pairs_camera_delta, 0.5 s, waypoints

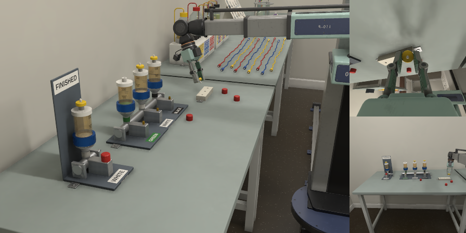R 105 -167 1734, 31 95 9, 66 -28 69, 25. Base. Camera 560, 0 -93 -38

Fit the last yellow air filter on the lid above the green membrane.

position x=-82 y=-54 z=-177 rotation rx=+6.8 ry=-13.0 rz=+4.6 grip=-4 | base forward=+0 left=+0 turn_left=+0.0
